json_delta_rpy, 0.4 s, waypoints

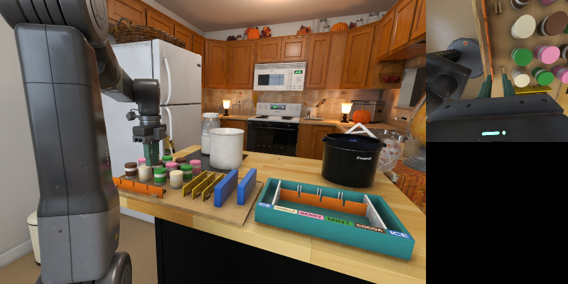R 280 317 124, 0 0 -100, 86 52 0, 22. Base. Camera 66 -331 337, 56 80 -22, 82 -57 2

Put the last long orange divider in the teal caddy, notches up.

{"arm": {"position": {"x": -47.9, "y": 47.6, "z": -17.4}, "rotation": {"roll": 0.2, "pitch": 0.3, "yaw": 0.0}}, "base": {"forward": 0.0, "left": -0.1, "turn_left": 0.0}}
